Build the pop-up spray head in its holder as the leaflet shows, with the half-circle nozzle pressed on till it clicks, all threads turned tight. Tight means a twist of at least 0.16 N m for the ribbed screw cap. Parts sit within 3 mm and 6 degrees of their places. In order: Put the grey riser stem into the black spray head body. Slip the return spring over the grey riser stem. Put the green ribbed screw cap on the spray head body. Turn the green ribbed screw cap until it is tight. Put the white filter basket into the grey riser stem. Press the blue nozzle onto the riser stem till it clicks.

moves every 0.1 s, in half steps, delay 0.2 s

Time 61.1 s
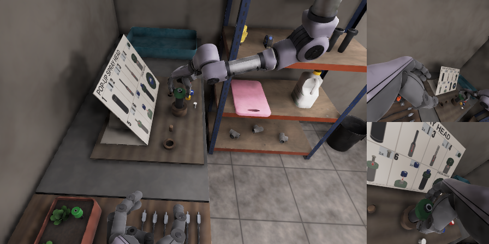C547 R503645430501600500412501547062t515508624i524585625m505585625r489540566l473538559e602574409 L493584282519542589598500479052t515486625i523420626m505419625r489460566l473463560e589565233

R499498501497402500500
R499498501497400500500
R497498500497398500500
R500498500497392500500
R497496500496386499500
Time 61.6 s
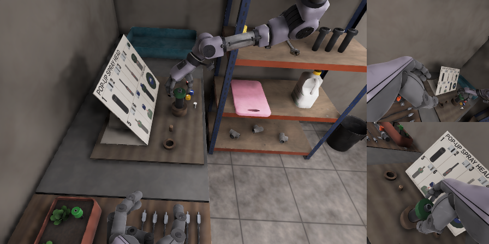C547 R503645430500600501414501450062t515508624i524585625m505585625r489540566l473538559e595565434 L493584282519542589598500479052t515486625i523420626m505419625r489460566l473463560e590565233

R497496500496382499500
R499496499497382500500
R500498497499384499500
R500498500500386497500
R499496499499404496500
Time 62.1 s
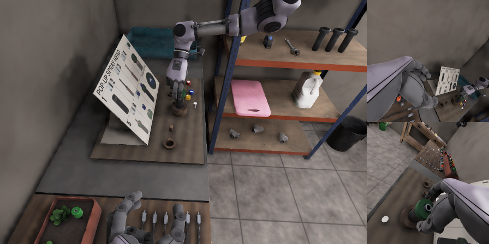C547 R503645431498600501500501400062t515508624i524585625m505585625r489540566l473538559e568566430 L493584282519542589598500479052t515486625i523420626m505419625r489460566l473463560e590565233

R499496499499424496500
R500496500500460497500
hold
R501500501501498499500
R499500499
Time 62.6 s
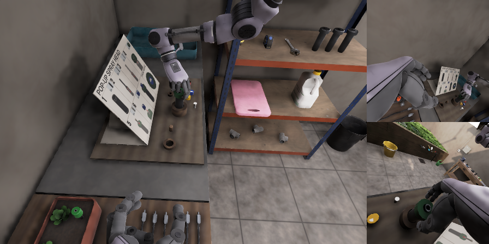C547 R503645430499600499561500421062t515508624i524585625m505585625r489540566l473538559e553565421 L493584281519542589598500479052t515486625i523420626m505419625r489460566l473463560e590565233

hold
Rt500503500i500498500m500498500
Rt500506500i500495500m500495500
Rm500495500
Rt500505500i500495500m500495500
Rt500504500i500495500m500495500
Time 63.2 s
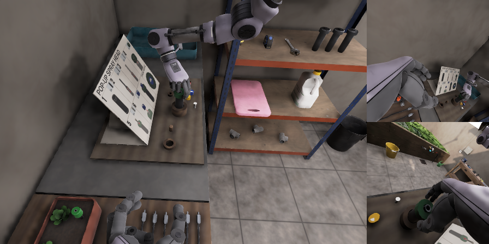C547 R503645430500600500561500421055t515512624i524582625m505582625r489540566l473538559e553565421 L493584282519542589598500479052t515486625i523420626m505419625r489460566l473463560e590565233

Rt500504500i500495500m500495500
Rt500499500i500499500m500495500
Rt501509499i500496499m500496499
Rt502526495i499488498m500490497r500500497l500500498
Rt504540488i499481496m500483494
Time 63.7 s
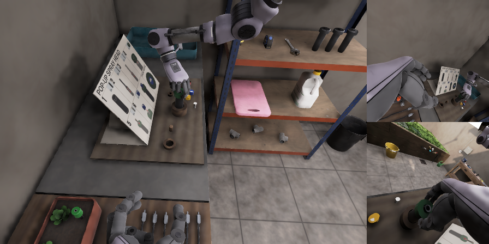C547 R503645430500600499561500421048t515514624i523577626m505576625r489540566l473538559e553565421 L493584282519542589598500479052t515486625i523420626m505419625r489460566l473463560e590565233

R500502500t504541486i498479495m500481493r500500497l500500497
R500508500500504500500t504542485i498477494m500479492r500500497
R500514500500512500500l500500498
R501514501500528500500m500479493r500500497l500500498
R503512500501548499500r500501497l500500498
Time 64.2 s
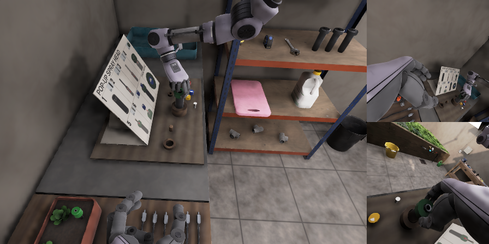C547 R503645430500600499560500420043t514518624i523576625m505576625r489540561l473538556e553565421 L493584282519542589598500479052t515486625i523420626m505419625r489460566l473463560e590565233

R503514500501580499500
R503514500500606500500i498477495r500501497l500501498
R503514500501616501500
R503514500501620501500
R503514500500620500500r500501499l500501498
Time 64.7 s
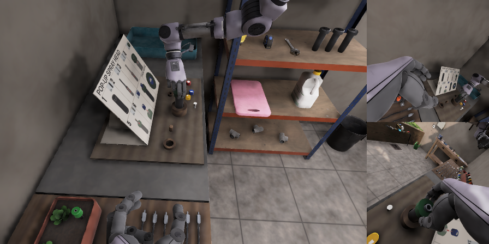C547 R503646431501600500499500400043t514518624i523577625m505576625r488541557l473539553e572565433 L493584282519542589598500479052t515486625i523420626m505419625r489460566l473463560e589565233

R503514500499618501500
R504514499500612503500
R504514499501604501500
R503514497500598500500
R503514497500596500500
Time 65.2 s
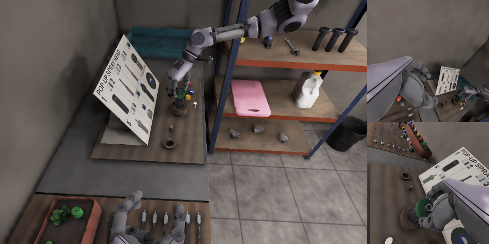C547 R503646430500600500413500451043t514518624i523576625m505576625r488542556l472540551e598567431 L493584282519542589598500479052t515486625i523420626m505419625r489460566l473463560e589565233

R501514499501596501500
R503514497503600500500
R503516497501600499500
R501516499501608499500
R503514500501614499500
